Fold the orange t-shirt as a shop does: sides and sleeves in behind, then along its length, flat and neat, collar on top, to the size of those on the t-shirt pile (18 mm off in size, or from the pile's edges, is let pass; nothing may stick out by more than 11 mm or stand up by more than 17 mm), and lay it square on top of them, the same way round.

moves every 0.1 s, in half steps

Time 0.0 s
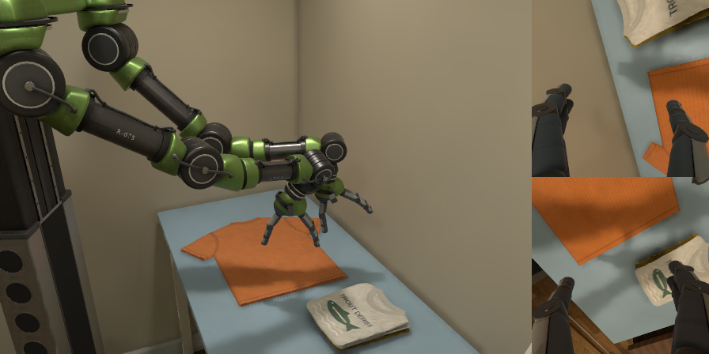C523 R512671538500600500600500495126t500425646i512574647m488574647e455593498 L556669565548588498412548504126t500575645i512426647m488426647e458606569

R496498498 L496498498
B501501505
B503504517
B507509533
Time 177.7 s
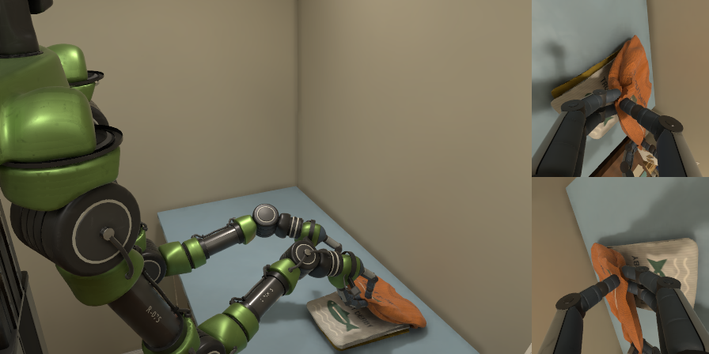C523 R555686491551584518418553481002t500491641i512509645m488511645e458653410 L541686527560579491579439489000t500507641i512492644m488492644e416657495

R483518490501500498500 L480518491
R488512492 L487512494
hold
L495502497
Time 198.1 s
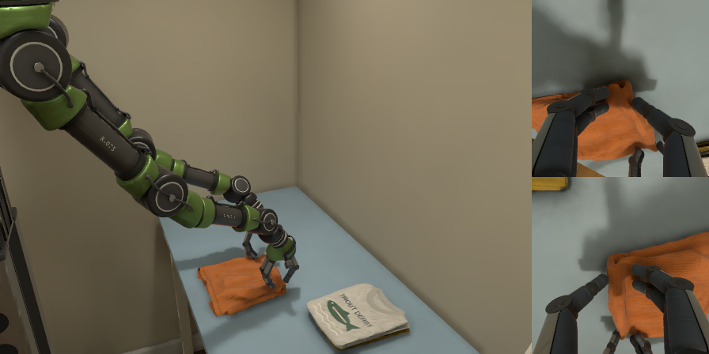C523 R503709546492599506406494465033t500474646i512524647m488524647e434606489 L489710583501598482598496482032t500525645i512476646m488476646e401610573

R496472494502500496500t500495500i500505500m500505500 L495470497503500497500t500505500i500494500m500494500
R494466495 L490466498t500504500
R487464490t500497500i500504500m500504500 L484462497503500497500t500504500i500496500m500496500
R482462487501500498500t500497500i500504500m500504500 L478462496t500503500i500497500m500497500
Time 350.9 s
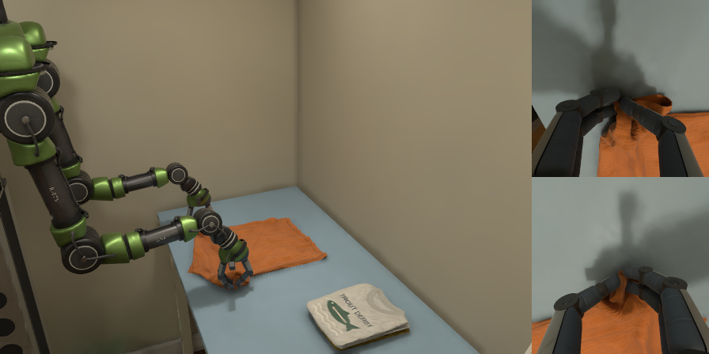C523 R469715551500600500400500491000t500494639i512511642m488510642e374656512 L431716648500600500599500514000t500507639i512492642m488490643e333657614

Rt500504500i500495499m500495499 Lt500497501i500504501m500505500
R498498499501500498500t500499502i500498501m500498501 Lt500500502i500500502m500504500
Rt500498503i500499502m500499501 L498500499m500503500
Rt500497503i500501502m500500501 Lt500501501i500499501m500502500
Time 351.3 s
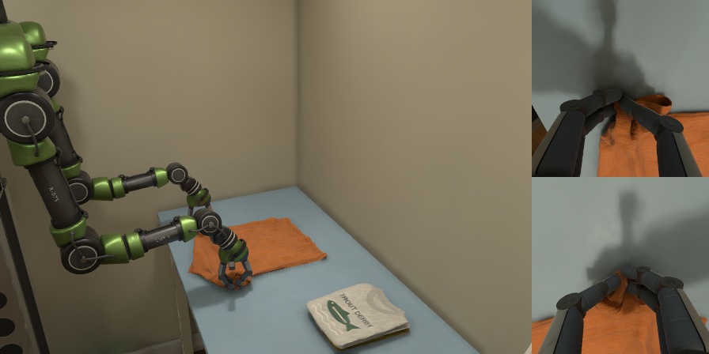C523 R469715551500600500400500491001t500492642i512510644m488509644e373656512 L431716648500600500599500514000t500508641i512493644m488490645e333657614

R498500499t500497502m500501501 Lt500502502i500498502m500501501
Rt500498502i500501501m500501501 Lt500503502
Rt500498502i500501501m500501501 Li500498501m500501500
Rt500500501m500500501 Lt500500501i500501500m500502499
Rt500506498i500495499m500495499 Lt500496499i500504499m500504499
Rt500513494i500490496m500490496 L498500499t500492496i500507497m500507497
Rt500519490i500484493m500484493 Lt500485492i500512495m500513494
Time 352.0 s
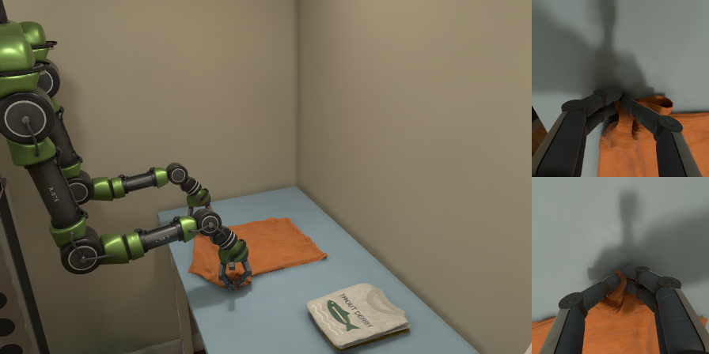C523 R469715551500600500400500491000t500493642i512508645m488508645e373656512 L431716648500600500599500514000t500508643i512494644m488491645e333657614

Rt500518490i500484493m500484493 Lt500482490i500514493m500517492
Rt500519489i500484492m500483492 Lt500481489i500514493m500518491
R500500500
Ri500484492m500483492
Lt500482490
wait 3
R498496499 L498496499
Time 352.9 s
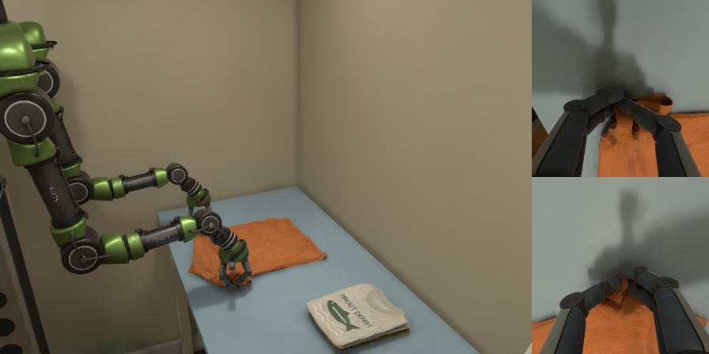C523 R469716551500600500400500491000t500494642i512507644m488507645e374656512 L431716648500600500599500514000t500505641i512496643m488492645e333657614

R497494497500502500500 L498494499499502497500
R497488497500504500500 L497488501499506497500
R495484496500506500500 L495482502498508499500
R494478495500506500500 L494474504500512500500
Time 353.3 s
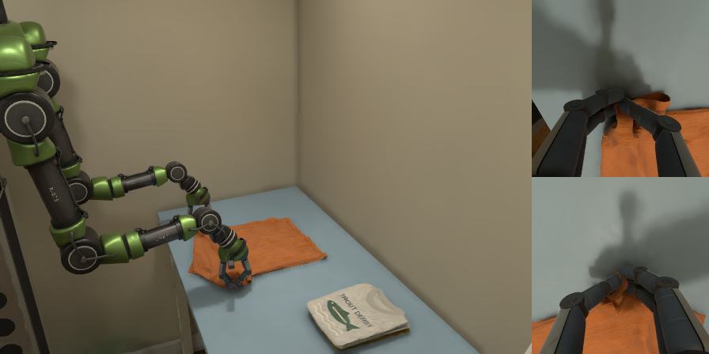C523 R469714550500600500400500493000t500494642i512507644m488507645e373656512 L431714648501600499599500511000t500505641i512496643m488492645e333657614

R492476494500508500500 L492472503500514500500m500518491
R491472491500508500500 L491470505500516500500
R489472490500508500500 L489470506500518500500
R487470490500508500500 L486468507500520500500
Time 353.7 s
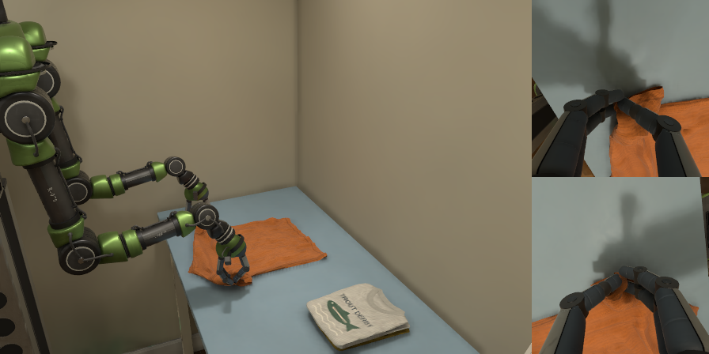C523 R468709549500600500400500498000t500494642i512507644m488507645e372657511 L429710649500600500600500501000t500505641i512496643m488492645e332657614

R485470491500508500500 L483468508500522500500
R483470490500508500500 L479468508500522500500
R480468486500508500500 L475468511500524500500
R474468484499508502500 L471468511500528500500
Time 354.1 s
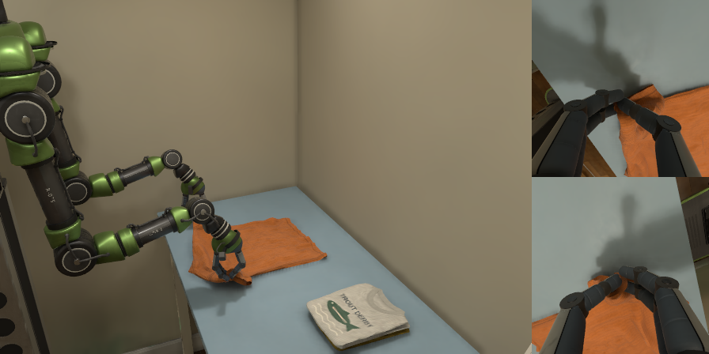C523 R465705548500600500400500502000t500494642i512507644m488507645e370657510 L426705651501600500599499490000t500505641i512496643m488492645e331657614

R473466483499508502500 L468466512500530500500
R471468482500508500500 L466468511500530500500
R473470483500508500500 L469470510500528500500
R476476485 L474476508500522500500i500511494m500519491
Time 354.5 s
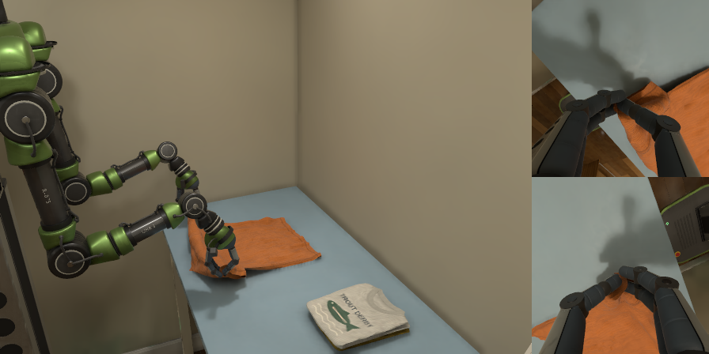C523 R460699545500600500400500507000t500494642i512507644m488507645e366657509 L421699653501600500596499471000t500504641i512499642m488492645e330657614

R485482491 L480482506500516500500
R490490493500502500500
R495496497
hold
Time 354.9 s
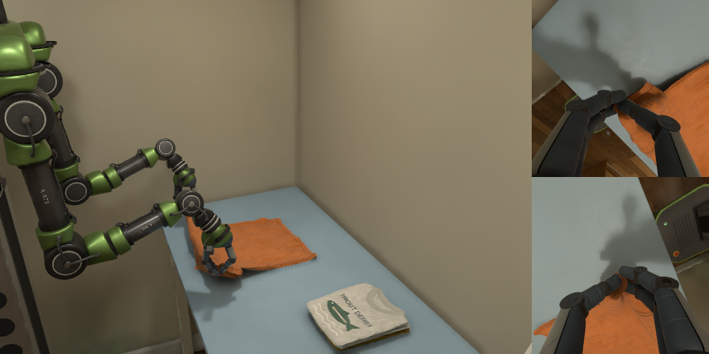C523 R459697544500600500400500509000t500494642i512507644m488507645e365657508 L419698654501600500594499466000t500504641i512499642m488492645e330657614

hold
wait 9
R495496496 L494496499
R493492492 L490492498
R486486487 L481486498
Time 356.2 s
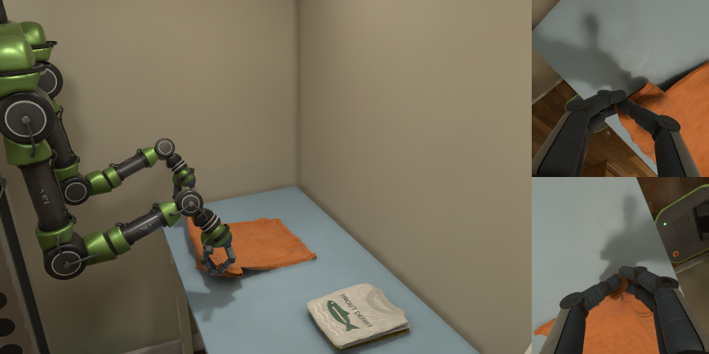C523 R458697543500600500400500509000t500494642i512507644m488507645e364657508 L418697654501600500594499466000t500504641i512499642m488492645e330657614

R480482482 L473480496
R475476477 L467476496502500501500
R471476473 L463474494
R471476473 L461476493
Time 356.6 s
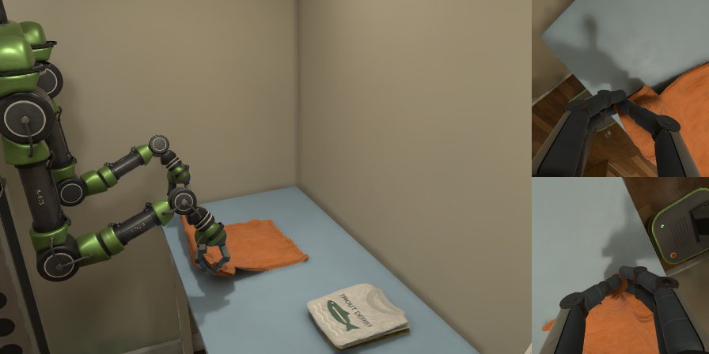C523 R454693540500600500400500509000t500494642i512507644m488507645e361657506 L413693653500600500594500466000t500504641i512499642m488492645e327657612

R470478475 L461478493
R469482477 L463480494
R469484477 L464484492
R468486479 L464486492
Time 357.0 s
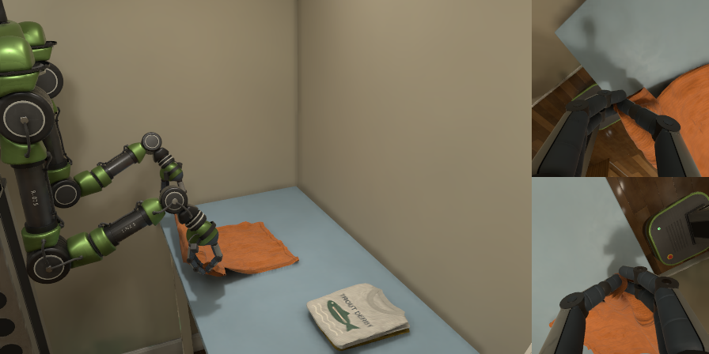C523 R449690536500600500400500509000t500494642i512507644m488507645e356657504 L407690652500600500594500466000t500504641i512499642m488492645e323657609

R470488479 L464488492
R469490481 L464488492
R469490481 L465490490
R471492482 L467492489
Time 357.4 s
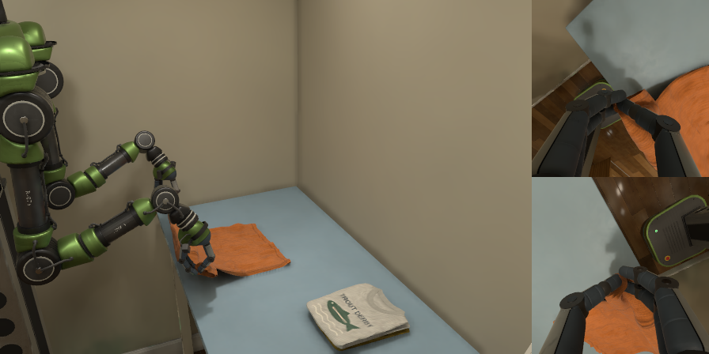C523 R444689533500600500400500509000t500494642i512507644m488507645e351657502 L401689651500600500594500466000t500504641i512499642m488492645e319657606

R473494483 L471494491
R479496488 L477496494
R484498492 L482498496
R491498496
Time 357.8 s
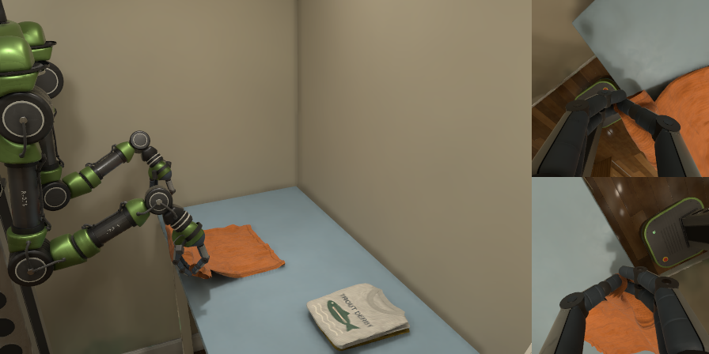C523 R441688531500600500400500509000t500494642i512507644m488507645e347656500 L397688650500600500594500466000t500504641i512499642m488492645e316657604

hold
hold
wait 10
R497502497 L496500498
R495504497 L495504497
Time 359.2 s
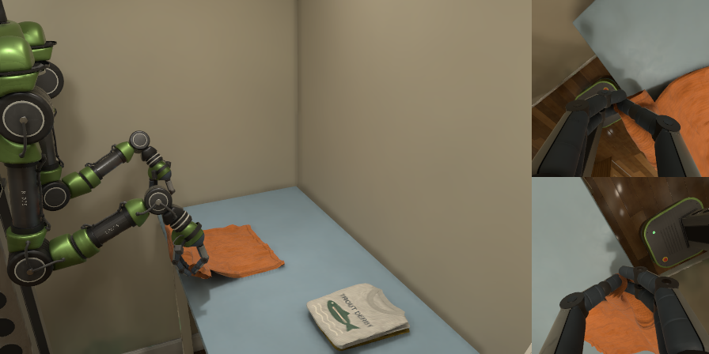C523 R441688531500600500400500509000t500494642i512507644m488507645e347656500 L397688650500600500594500466000t500504641i512499642m488492645e316657604

R489510495 L488510497499500502500
R485516493 L485516495
R480524491 L479522493
R478528490 L477528492
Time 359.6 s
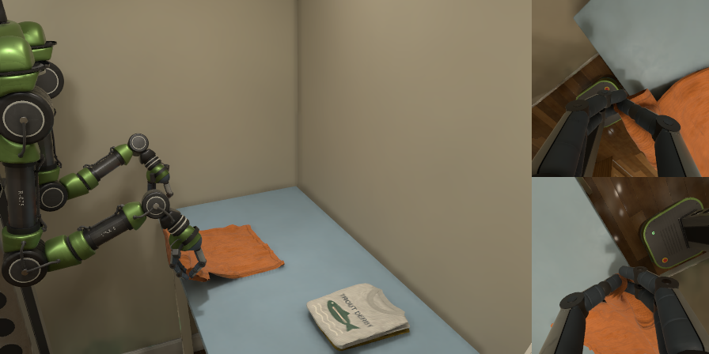C523 R438691530500600500400500509000t500494642i512507644m488507645e344655499 L395691649499600500594501466000t500504641i512499642m488492645e314656602

R478532490 L479532493
R482536492 L481534493
R487538494 L486536496
R493540497 L492538498
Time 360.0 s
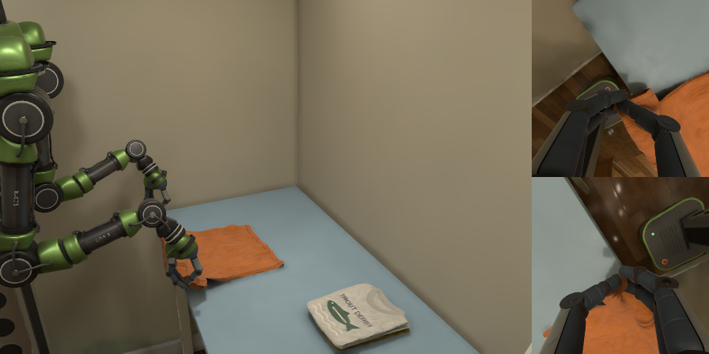C523 R435698529500600500400500509000t500494642i512507644m488507645e340654497 L392697648499600500594501466000t500504641i512499642m488492645e311656599

R496540498 L496540500
R499540497 L497542501
R499540497 L499540502
R499538497500500500500 L499540502
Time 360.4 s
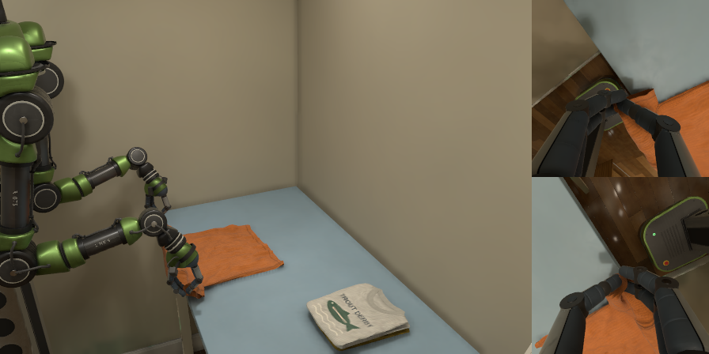C523 R435705529500600500400500509000t500494642i512507644m488507645e339654497 L392705648499600500594501466000t500504641i512499642m488492645e310656599

R501536498 L501534503
R504532500 L504532502
R514528502 L513528506
R523526506 L522526510
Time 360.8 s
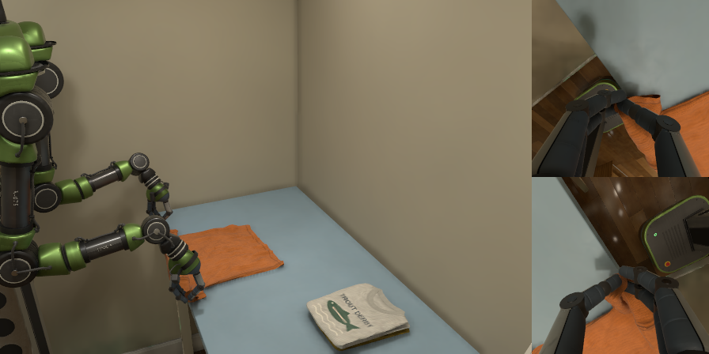C523 R437710529500600500400500509000t500494642i512507644m488507645e339654497 L393710648499600500594501466000t500504641i512499642m488492645e310656599

R531522510 L527522513
R533520511 L531520514
R531518510 L529516513
R527514508 L525514512
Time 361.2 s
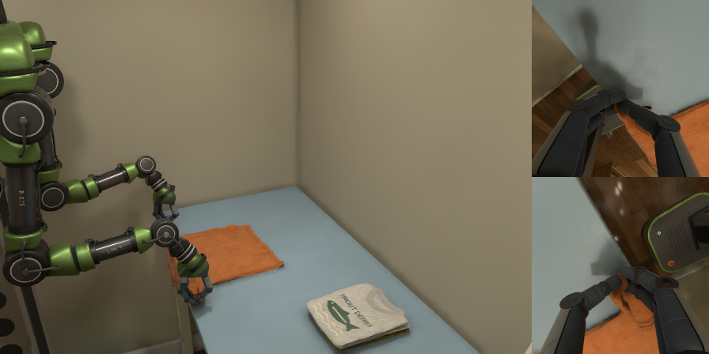C523 R442714531500600500400499509000t500494642i512507644m488507645e344655499 L398714651499600500594501466000t500504641i512499642m488492645e314657603

R523512506 L522510510
R518508504 L518508508
R513506501 L513506506
R508502502
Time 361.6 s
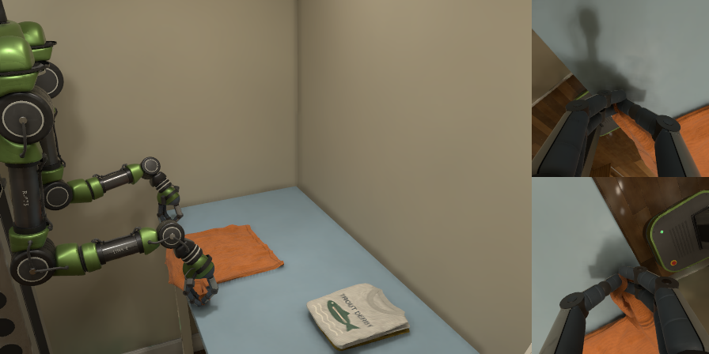C523 R446715532500600500400500509000t500494642i512507644m488507645e348656501 L402715652499600500594501466000t500504641i512499642m488492645e317657605

L501500503
hold
hold
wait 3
R505498503 L506496501
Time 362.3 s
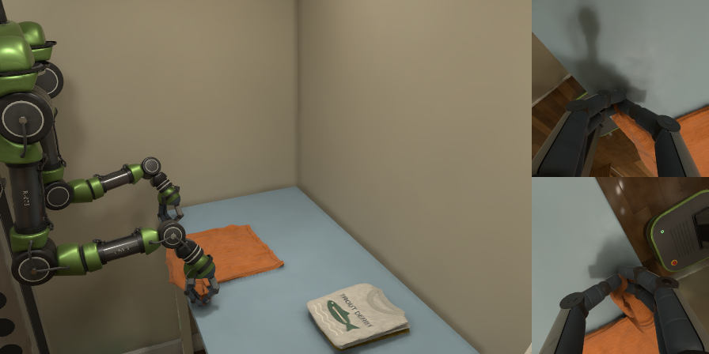C523 R446715532500600500400500509000t500494642i512507644m488507645e349656501 L402716652499600500594501466000t500504641i512499642m488492645e318657605

R513496506 L514496504501500498500
R522496510 L523494506
R527496513 L529494509499500497500
R529498513 L533496511
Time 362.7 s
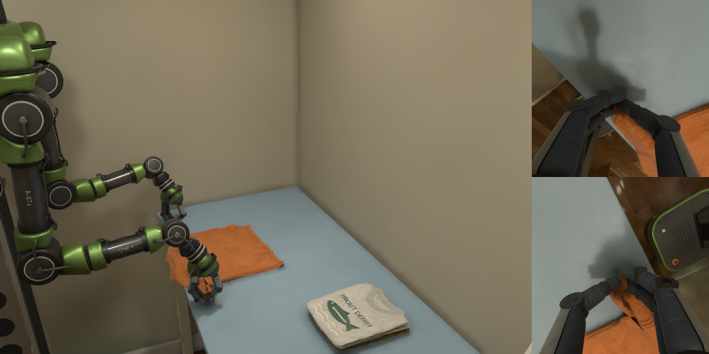C523 R448715533500600500400500509000t500494642i512507644m488507645e352657502 L405715653500600500594500466000t500504641i512499642m488492645e320657607

R529500513 L531500510
R526500510 L527500508
R519502507t500517490i500486493m500485493 L519502507t500485492i500509496m500517492
R512500503t500514493i500489495m500488495 L511500505t500490496i500505498m500513495
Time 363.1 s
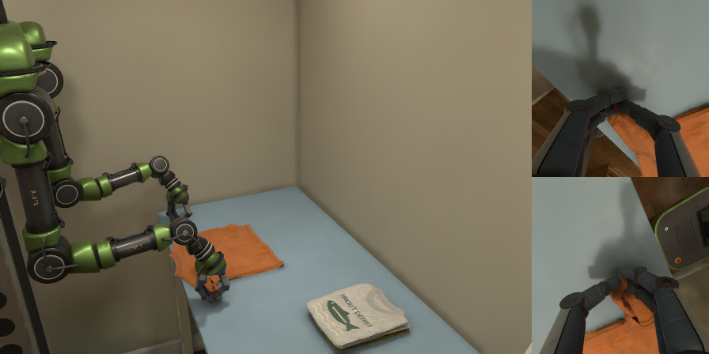C523 R454715536500600500400500509000t500494642i512507644m488507645e357657504 L410715654500600500594500466000t500504641i512499642m488492645e324657610

R504500500t500512494i500491496m500489495 Lt500492496i500504498m500512495
R501500498t500507497i500494498m500493497 L499498502t500496499i500501500m500508497
Rt500499501i500501501m500500501 Lt500503502i500494502m500501499
R499500497t500493503i500506502m500505502 Lt500509504i500490504m500496501
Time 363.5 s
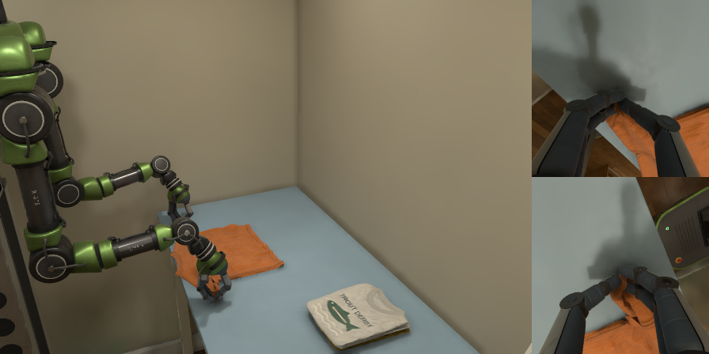C523 R455715536500600500400500509000t500494643i512507645m488508645e357657505 L411715655500600500594499466000t500505642i512497644m488491646e324657611

Rt500492503i500506502m500506502 Lt500510504i500489503m500495501
Rt500492502i500506501m500505501 Li500493502
Rt500493501i500505501m500506501 L498500499t500505500i500495500m500495500
R499498497t500496500m500504500 Lt500503500i500496500
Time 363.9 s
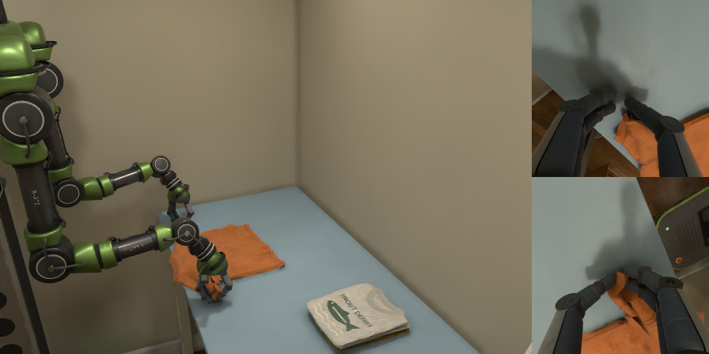C523 R455716536500600500400500509012t500485645i512514647m488514647e357657505 L411715655500600500594499466011t500515646i512487647m488486647e324657611

Ri500502500 L497498501i500497500
L497498501
Rt500497500i500503500m500503500 Lt500504500i500497500m500497500
Ri500503500 Li500497500m500497500
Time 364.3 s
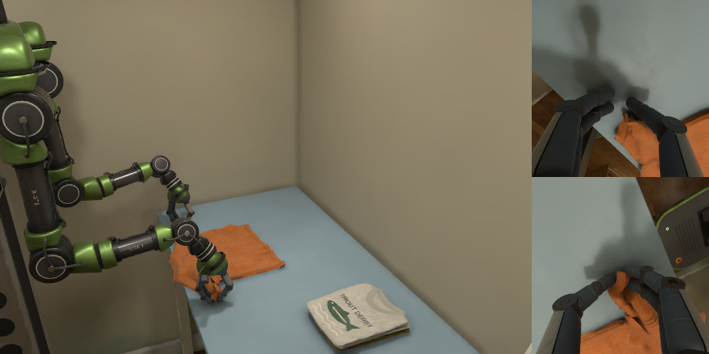C523 R455715536500600500400500509017t500482645i512516647m488516647e357657505 L411715655500600500594499466016t500517646i512484647m488484646e324657611

R499498497 L497498501
Lt500501500
Rt500498500i500503500m500503500 Lt500502500i500497500m500497500
hold
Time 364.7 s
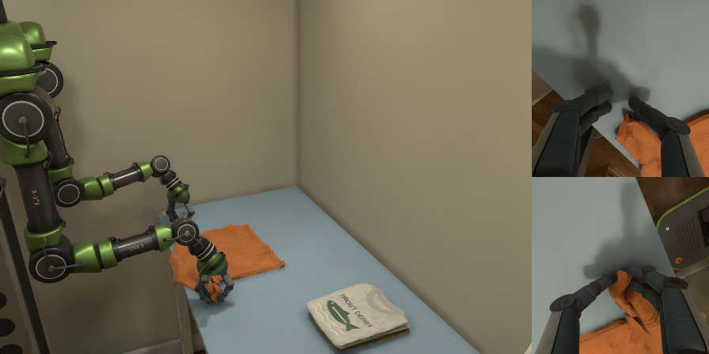C523 R455715535500600500400500509021t500480645i512518647m488518647e357657505 L411715656500600500594499466022t500520646i512481647m488481646e324657611

hold
hold
R501498498t500499500m500501500 Lt500501500
R500496496 L497496501
R501494494t500499500i500501500m500501500 L498494504t500501500i500499500m500499500
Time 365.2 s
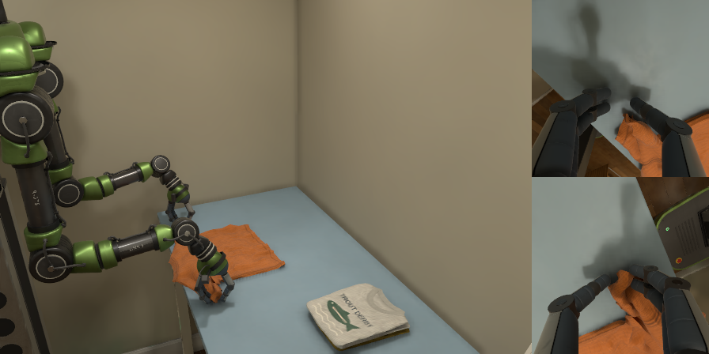C523 R455715535500600500400500509026t500478645i512521647m488521647e357657505 L411715656500600500594499466026t500522646i512479647m488479647e324657611

R502488492t500499500m500501500 L497488507t500501500
R502482490t500498500i500502500m500502500 L496482509t500502500i500498500m500498500
R504476491 L495474511
R504470491t500498500i500502500m500502500 L498470510t500502500i500498500m500498500
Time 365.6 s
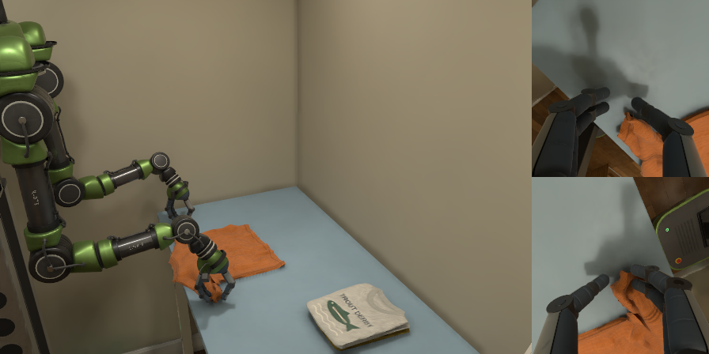C523 R456712534500600500400500509030t500476645i512523647m488523647e357657505 L410712657500600500594499466030t500524646i512477647m488477647e325657611

R505466494 L500466509
R505462498 L502464505
R507460503 L507460503
R510460507 L513458500
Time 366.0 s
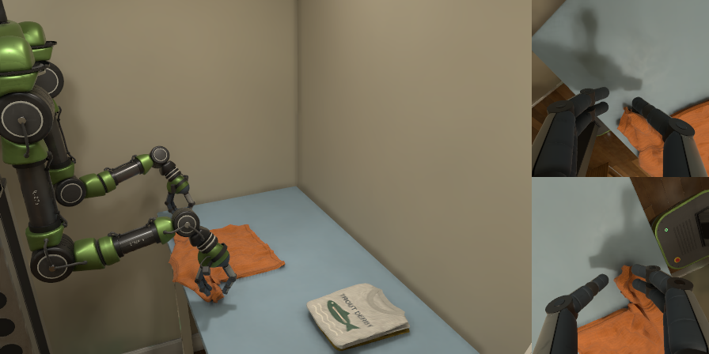C523 R457706533500600500400500509032t500475645i512524647m488524647e358657505 L411706659501600500594499466032t500525646i512476647m488476647e326657612

R517458517 L524458496
R523458526500502500500 L535458492
R531458538500504500500 L548458487
R537456548500506500500 L562454485
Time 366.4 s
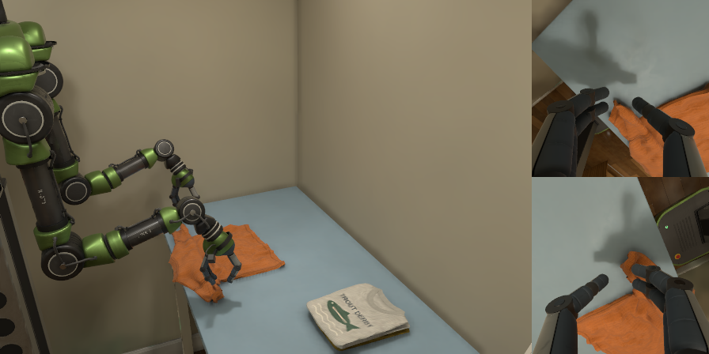C523 R461699538500600500400500510032t500475645i512524647m488524647e364657507 L418699657500600500594500466032t500525646i512476647m488476647e330657614

R544454558500506500500 L575452480
R551452566500506500500 L586450476
R556450574500506500500 L595450471
R558450580500506500500 L600450469
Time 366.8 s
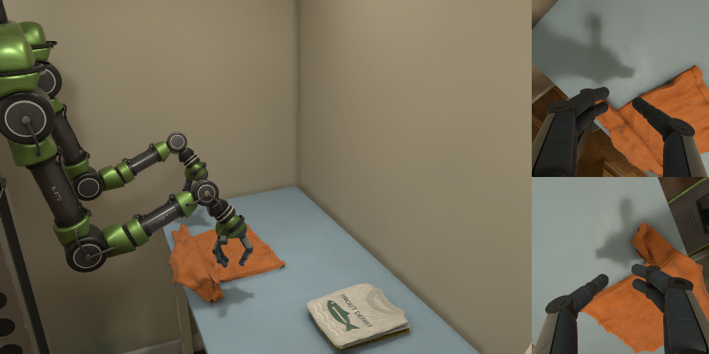C523 R470691550500600500401500514032t500475645i512524647m488524647e376656513 L433691653500600500594500466032t500525646i512476647m488476647e340656619

R556454579500506500500 L597454468
R549460571500506500500 L587458470
R537468554 L566468476
R524478538 L545476483501500498500
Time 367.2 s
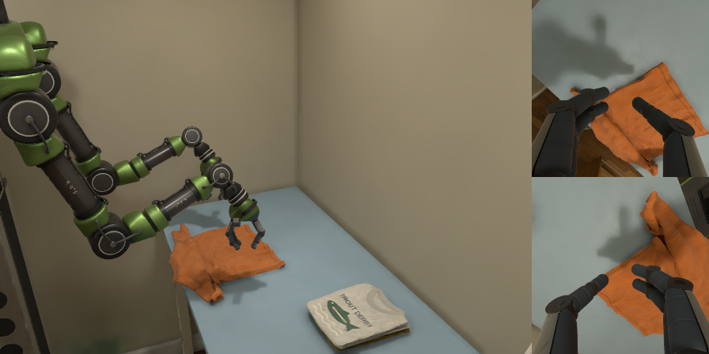C523 R479685561500600500401500516032t500475645i512524647m488524647e388652522 L447685648500600500594500466032t500525646i512476647m488476647e352652622

R511486518501502498500 L522486490
R503494508
hold
R497498501500500500500
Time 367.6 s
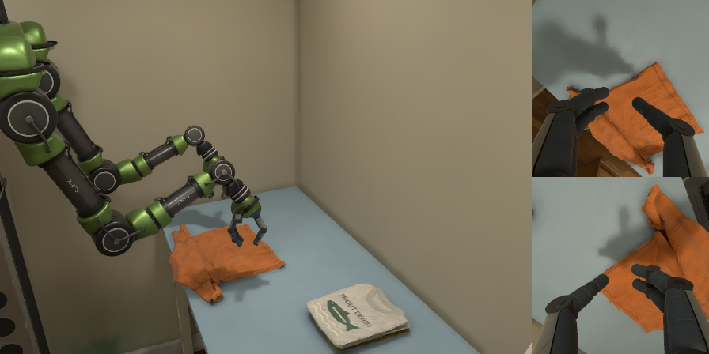C523 R480684563500600500402500517032t500475645i512524647m488524647e390651524 L449683647501600500594499466032t500525646i512476647m488476647e354651622

R498498499
hold
B503500500
B512500500
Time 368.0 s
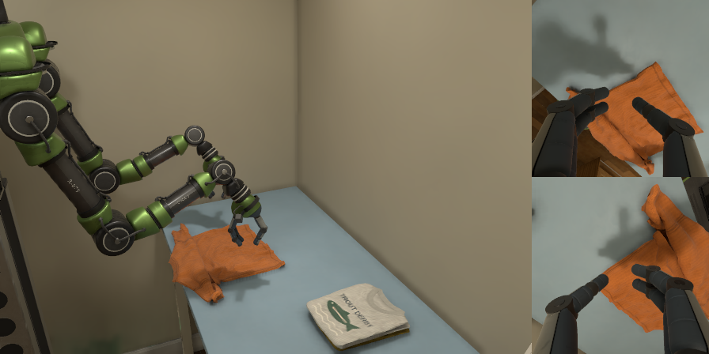C523 R480684563500600500401500517032t500475645i512524647m488524647e391651524 L449683648501600500594499466032t500525646i512476647m488476647e355651623

B524500500
B535500500
B543500499
B548500499
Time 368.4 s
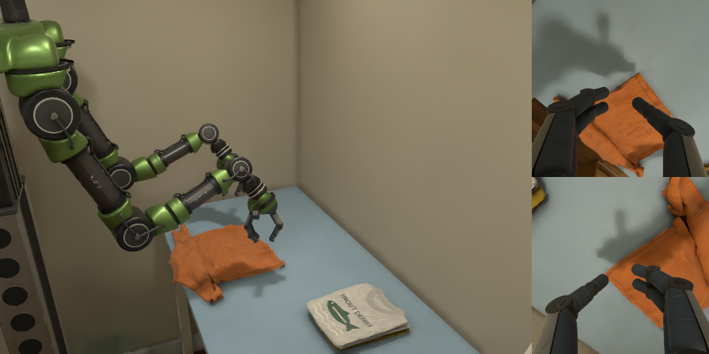C523 R495684568500600500402500517032t500475645i512524647m488524647e404651528 L464684653501600500594499466032t500525646i512476647m488476647e367651627

B548500499
B544500500
B536500500
B525500500
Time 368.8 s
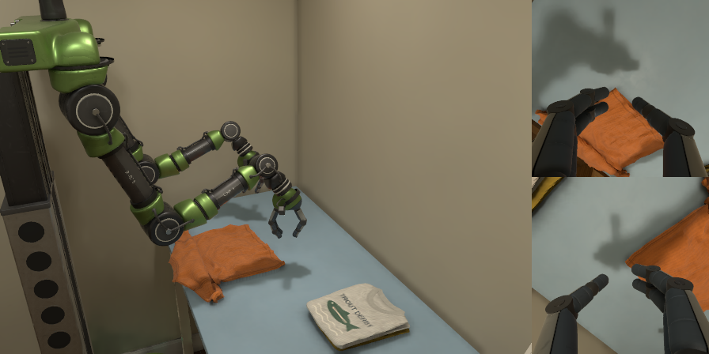C523 R512684574500600499402500517032t500475645i512524647m488524647e421651534 L481684659500600500594500466032t500525646i512476647m488476647e385651633

B512500500
hold
hold
hold
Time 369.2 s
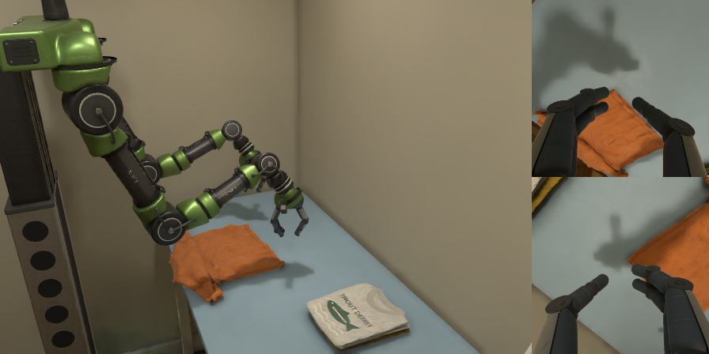C523 R512684574500600500402500517032t500475645i512524647m488524647e423651535 L481683659501600500594499466032t500525646i512476647m488476647e387652634

hold
hold
hold
hold
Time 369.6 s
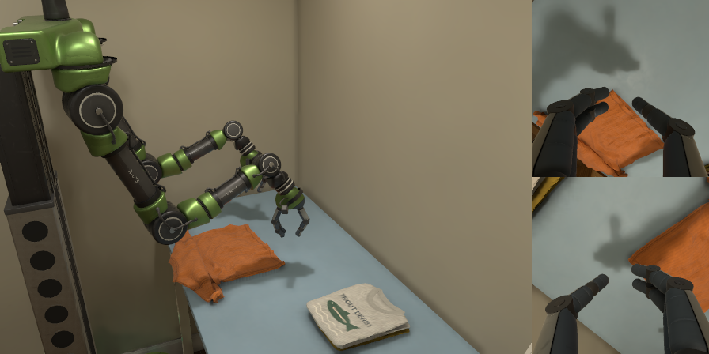C523 R514684575500600500402500517032t500475645i512524647m488524647e424651536 L483684659500600500594500466032t500525646i512476647m488476647e388651635

hold
hold
hold
hold
